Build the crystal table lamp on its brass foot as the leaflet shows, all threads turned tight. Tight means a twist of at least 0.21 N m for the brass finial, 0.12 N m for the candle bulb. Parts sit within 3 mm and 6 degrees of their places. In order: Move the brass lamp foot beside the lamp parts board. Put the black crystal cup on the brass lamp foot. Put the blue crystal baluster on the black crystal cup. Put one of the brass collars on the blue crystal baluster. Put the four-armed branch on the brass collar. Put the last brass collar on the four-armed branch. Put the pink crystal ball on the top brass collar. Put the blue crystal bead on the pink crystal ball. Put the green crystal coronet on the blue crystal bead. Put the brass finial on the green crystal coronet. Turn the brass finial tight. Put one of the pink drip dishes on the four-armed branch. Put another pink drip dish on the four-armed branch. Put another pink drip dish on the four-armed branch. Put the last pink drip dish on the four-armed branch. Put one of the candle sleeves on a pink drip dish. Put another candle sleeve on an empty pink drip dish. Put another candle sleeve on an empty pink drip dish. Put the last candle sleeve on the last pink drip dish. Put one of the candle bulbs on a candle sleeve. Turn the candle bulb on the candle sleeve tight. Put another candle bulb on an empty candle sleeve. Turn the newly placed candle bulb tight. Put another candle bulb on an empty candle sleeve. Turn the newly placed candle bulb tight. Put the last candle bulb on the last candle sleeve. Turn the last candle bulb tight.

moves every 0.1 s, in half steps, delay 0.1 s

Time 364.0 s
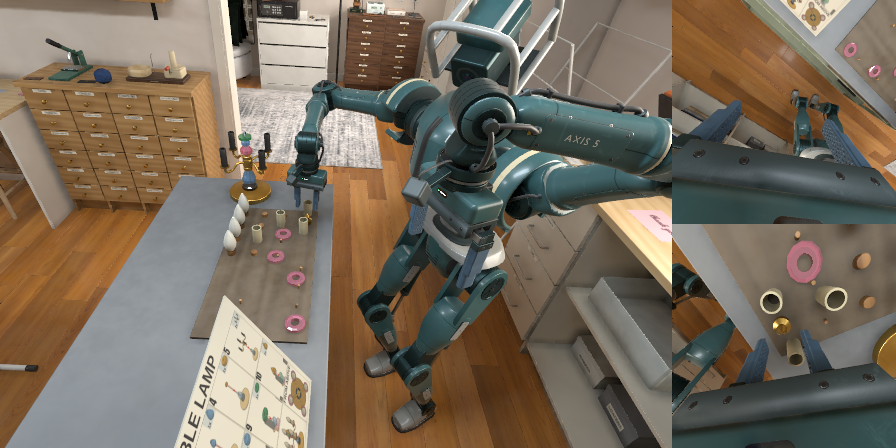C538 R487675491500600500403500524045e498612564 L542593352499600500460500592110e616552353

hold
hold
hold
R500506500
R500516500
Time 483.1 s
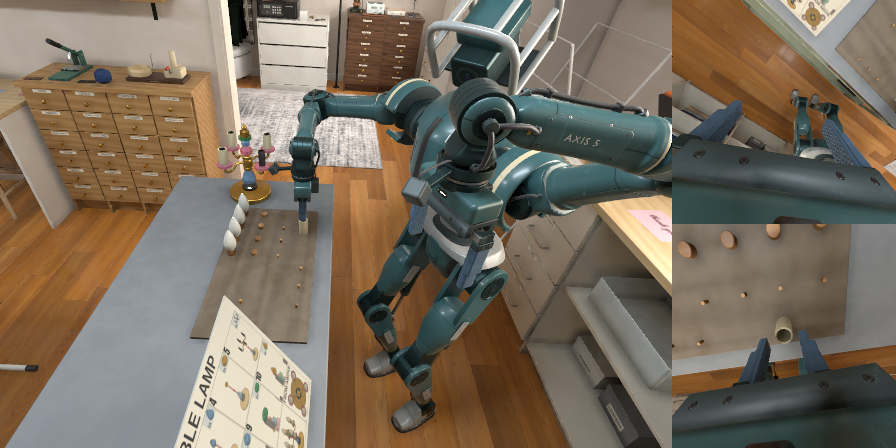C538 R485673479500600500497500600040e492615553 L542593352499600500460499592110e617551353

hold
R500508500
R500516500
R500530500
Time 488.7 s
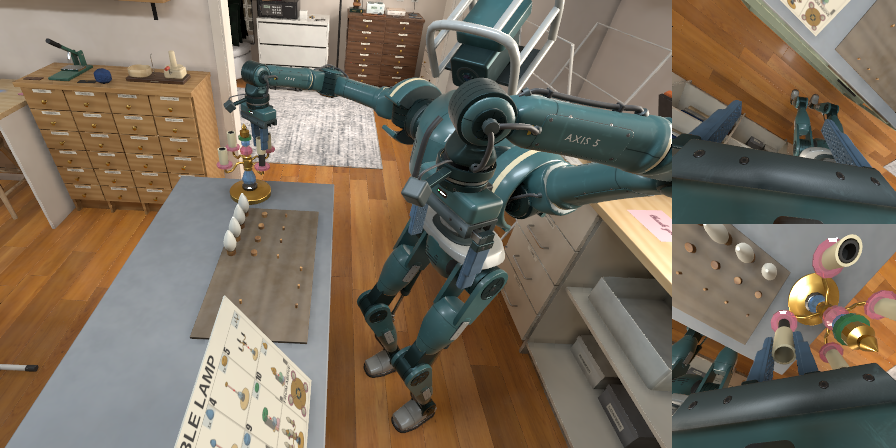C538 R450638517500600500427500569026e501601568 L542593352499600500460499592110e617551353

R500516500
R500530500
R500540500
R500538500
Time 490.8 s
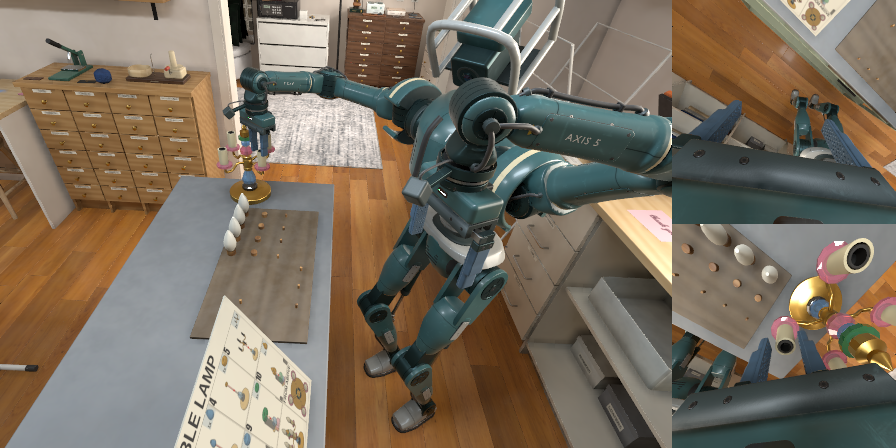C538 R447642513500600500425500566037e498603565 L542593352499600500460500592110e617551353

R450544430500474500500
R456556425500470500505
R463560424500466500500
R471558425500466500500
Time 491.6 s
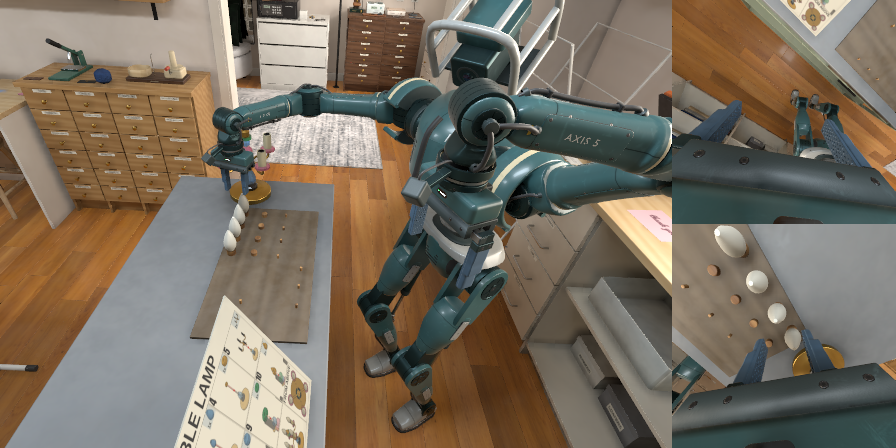C538 R435662485500600500404500529048e485609541 L542593352499600500460500592110e617551353

R502518480500488500500
R502510490500494500500
R502504496
hold
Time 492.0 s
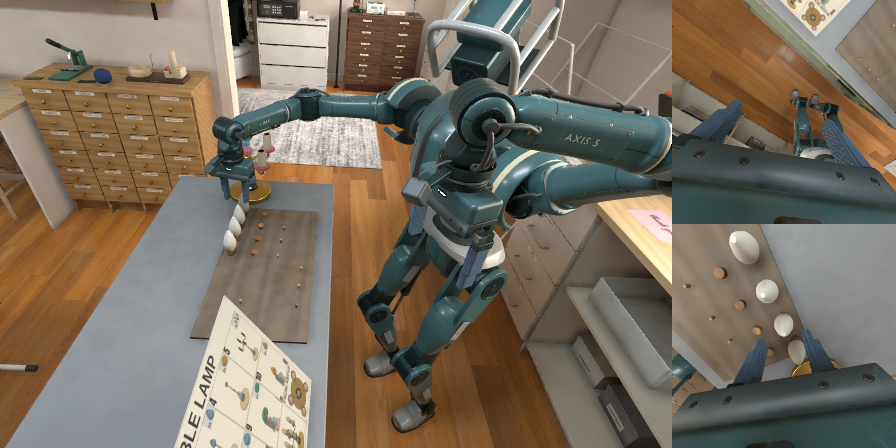C538 R436664483500600500403500523048e485610539 L542593352499600500460499592110e617551353

hold
R500506500
R500514500
R500530500
R500544500
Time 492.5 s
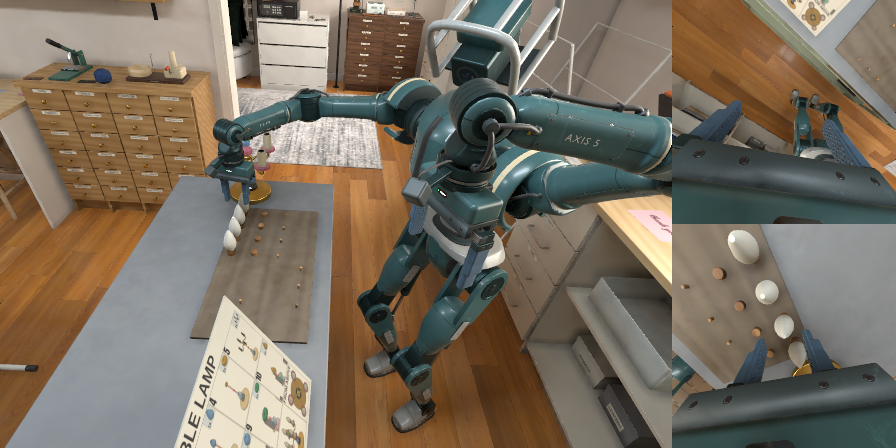C538 R436667483500600500403500523048e485612539 L542593352499600500460499592110e617551353

R500556500
R500558500
R500550500
R498540501
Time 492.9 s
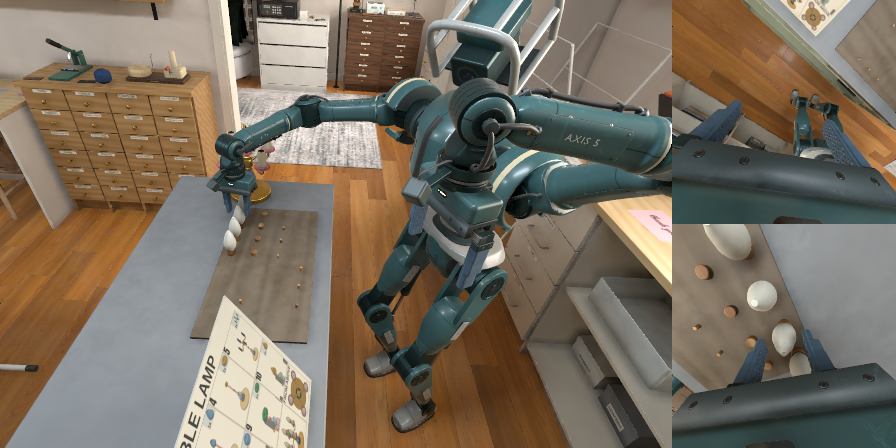C538 R436679483500600500403500523048e486616538 L542593352499600500460499592110e617551353

R497526500
R500518500
R500508500
hold
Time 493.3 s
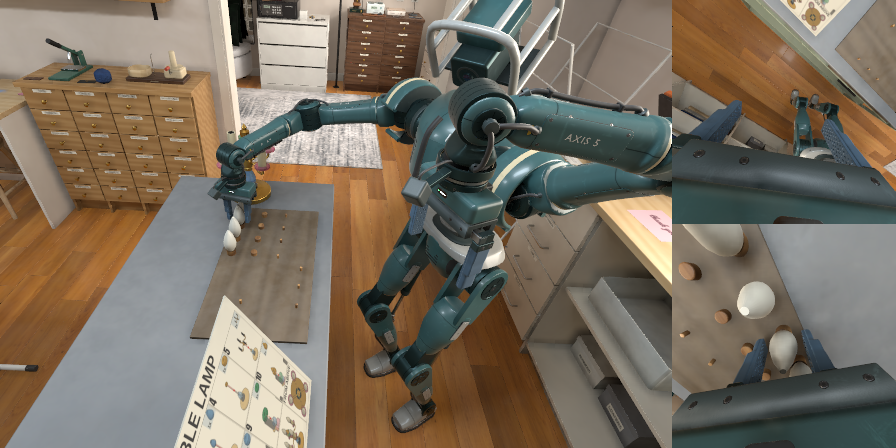C538 R436683483500600500403500523048e486618537 L542593352499600500460499592110e617551353

hold
R502500499500500500460
R502500499500500500460
R500500500500500500460
R500500500500500500461
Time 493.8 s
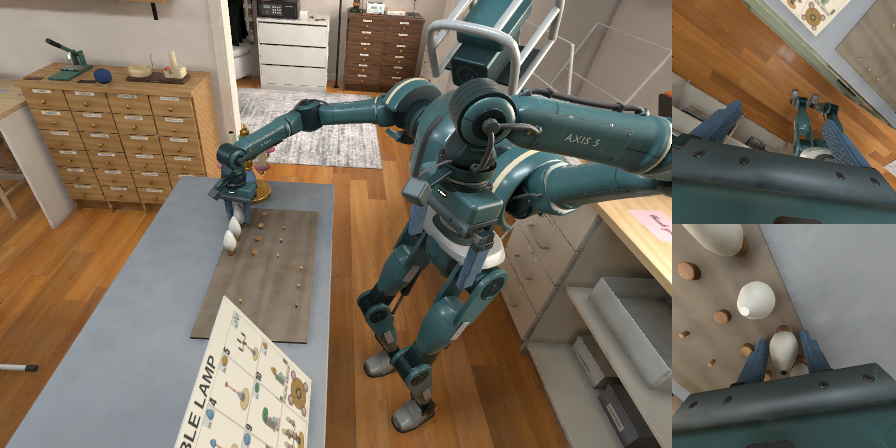C538 R436683483500600500403500523035e486618537 L542593352499600500460499592110e617551353

hold
hold
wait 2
R500492500
R500482500
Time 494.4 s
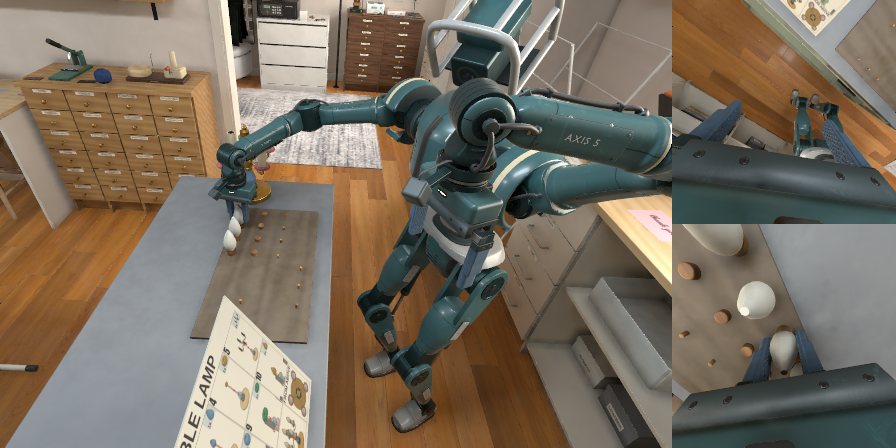C538 R436682483500600500403500523033e486618537 L542593352499600500460499592110e617551353

R498464501
R498450501
R498430504500498500500
R496416511500494500500
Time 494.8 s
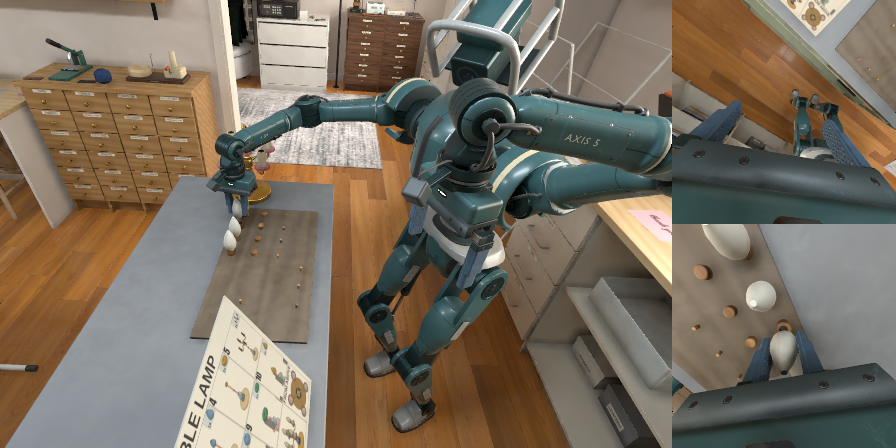C538 R435672483500600500403500523033e485614539 L542593352499600500460499592110e617551353

R488410526500488500500
R479410543500482500500
R474412553500476500500
R475412554500472500500
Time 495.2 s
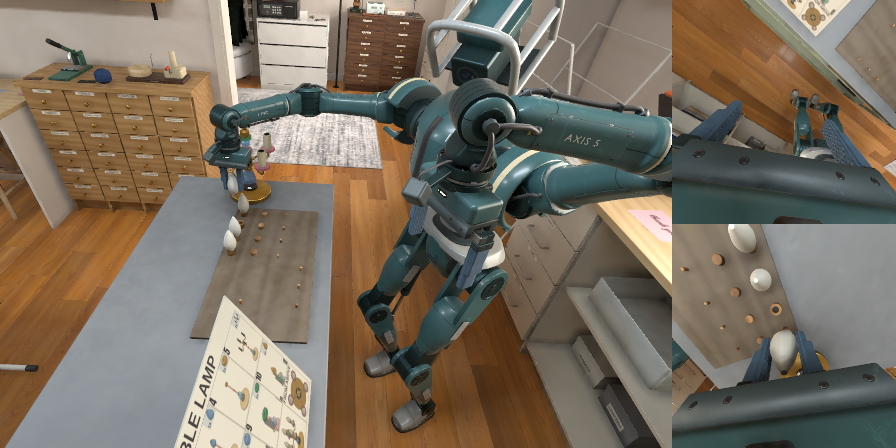C538 R431654491500600500401500511033e486606542 L542593352499600500460499592110e617551353

R476414559500472500500
R476418562502472499500
R477428566502470499500
R479436569500466500500
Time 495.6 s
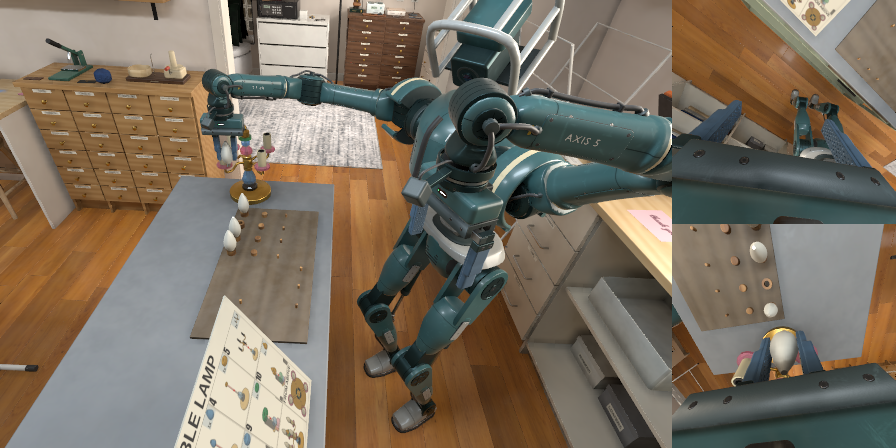C538 R426636503500600500401500490033e486598545 L542593352499600500460499592110e617551353

R479446575501464502500
R480454576501462502500
R481462578500462500500
R483470577500462500500
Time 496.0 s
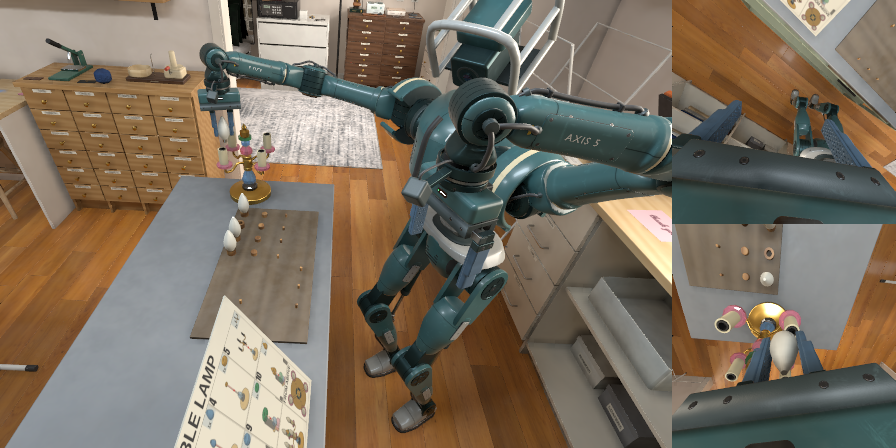C538 R422626520500600500407500463033e488593548 L542593352499600500460499592110e617551353

R485484580501462502500
R488496586501462502500
R492508582500464500500
R495516569500468500500
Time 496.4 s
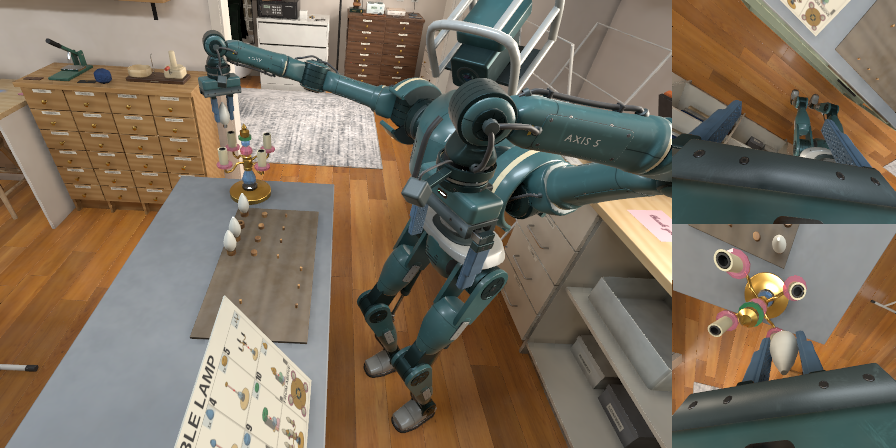C538 R420624537500600499420500440033e490592551 L542593352499600500460499592110e617551353

R497522559501474502500
R498524548501480502500
R500520534500488500500
R500512518500492500500
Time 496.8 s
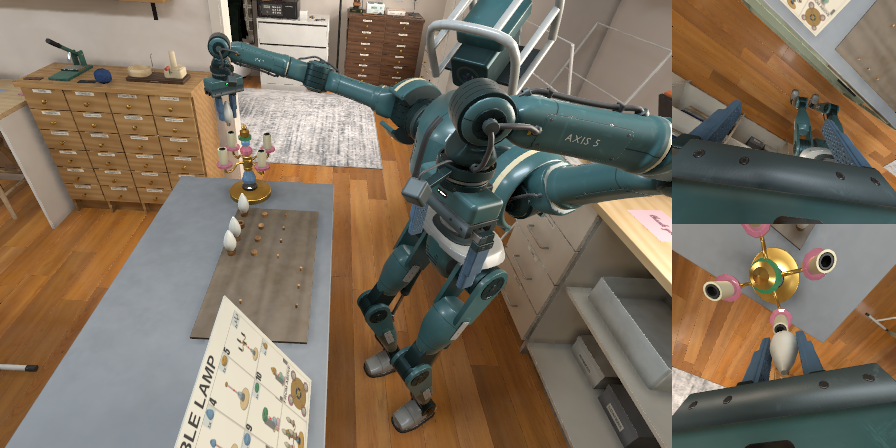C538 R420629547500600500430500429033e492593555 L542593352499600500460499592110e617551353

R501506507
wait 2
R500500500
hold
R500506500
